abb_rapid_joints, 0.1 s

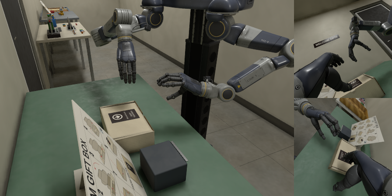R joints 22 76 -68 103 72 -89 18, 417 6 986, -9 -14 -99, 54 82 -17, 88, tips 15 -5 125, 21 98 126, 4 98 126, -13 99 122, -27 98 106. L joints 105 72 -139 116 31 43 19, 374 169 952, 63 -64 -44, -38 25 -89, 73, tips 15 -2 125, 21 -90 126, 4 -90 126, -13 -91 122, -27 -91 109. Torso joints 542. Base. Camera 946 689 1328, -59 -65 -48, -73 68 -2
T_ROB_R: MoveAbsJ [22.0,76.2,-67.7,103.3,71.8,-88.6,17.7], vmax, fine, tool0;
T_ROB_R: g_MoveTo 88.1;
T_ROB_R: Set_thumb [15.0,-4.8,124.8];
T_ROB_R: Set_index [21.2,98.4,125.7];
T_ROB_R: Set_middle [3.6,98.3,125.6];
T_ROB_R: Set_ring [-12.7,99.2,122.0];
T_ROB_R: Set_little [-27.4,97.9,105.7];
T_ROB_L: MoveAbsJ [105.3,72.3,-138.8,115.5,30.6,43.0,19.5], vmax, fine, tool0;
T_ROB_L: g_MoveTo 72.8;
T_ROB_L: Set_thumb [15.0,-2.4,124.8];
T_ROB_L: Set_index [20.7,-90.0,125.8];
T_ROB_L: Set_middle [3.6,-90.4,125.5];
T_ROB_L: Set_ring [-12.7,-91.2,122.0];
T_ROB_L: Set_little [-27.1,-90.9,108.6];
Set_torso [542.1];
Set_base [0.0,0.0,0.0];

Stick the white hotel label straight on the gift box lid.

Stop;
